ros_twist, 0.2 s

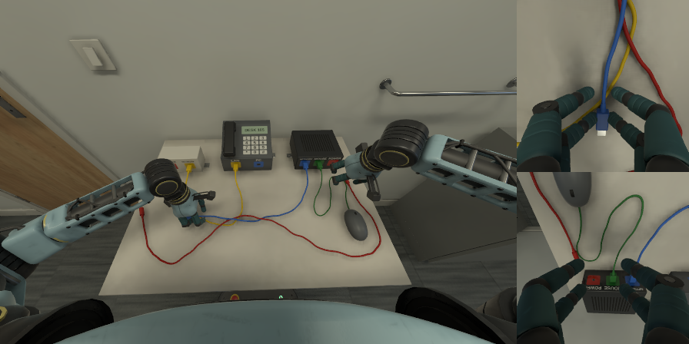R 426 -279 140, 34 -4 -94, 1 100 -4, 44, tips 19 -30 131, 19 30 131, -19 30 131, -19 -30 131. L 360 193 29, 1 -7 -100, -100 -9 0, 20, tips 19 18 131, 19 -18 131, -19 -13 130, -19 12 131. Base. Head -2 53. Camera 127 -2 571, 60 -2 -80, -3 -100 0

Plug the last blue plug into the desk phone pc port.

right_twist: {linear: {x: 0.000, y: 0.000, z: 0.000}, angular: {x: 0.00, y: 0.00, z: 0.00}}
right_gripper: {position: 0.043}
right_thumb: {thumb_x: 0.000, thumb_y: 0.000, thumb_z: 0.000}
right_index: {index_x: 0.000, index_y: 0.000, index_z: 0.000}
right_middle: {middle_x: 0.000, middle_y: 0.000, middle_z: 0.000}
right_ring: {ring_x: 0.000, ring_y: 0.000, ring_z: 0.000}
left_twist: {linear: {x: 0.027, y: -0.094, z: 0.185}, angular: {x: 0.09, y: -0.22, z: -0.85}}
left_gripper: {position: 0.020}
left_thumb: {thumb_x: 0.000, thumb_y: 0.000, thumb_z: 0.000}
left_index: {index_x: 0.000, index_y: 0.000, index_z: 0.000}
left_middle: {middle_x: 0.000, middle_y: 0.000, middle_z: 0.000}
left_ring: {ring_x: 0.000, ring_y: 0.000, ring_z: 0.000}
cmd_vel: {linear: {x: 0.000, y: 0.000}, angular: {z: 0.00}}
head: {pan: 0.00, tilt: 0.00}
